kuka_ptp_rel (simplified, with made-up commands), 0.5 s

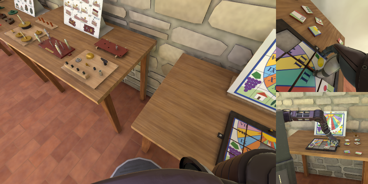R joints 85 132 -128 98 50 -60 123, -30 -610 872, 5 5 -100, -70 -71 -7, 52, tips 13 7 105, 20 72 106, 6 71 105, -8 36 48, -18 35 44. Torso joints 724. Base. Camera 118 -17 1433, 55 -10 -83, -19 -98 0

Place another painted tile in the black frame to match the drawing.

PTP_REL {A1 -0.10, A2 -0.15, A3 0.20, A4 -0.44, A5 1.01, A6 0.26, A7 -0.88}
GRIP(56.6)
SET_thumb({thumb_x -0.4, thumb_y -11.9, thumb_z 0.1})
SET_index({index_x 0.3, index_y 6.8, index_z 0.0})
SET_middle({middle_x 0.1, middle_y 7.3, middle_z 0.6})
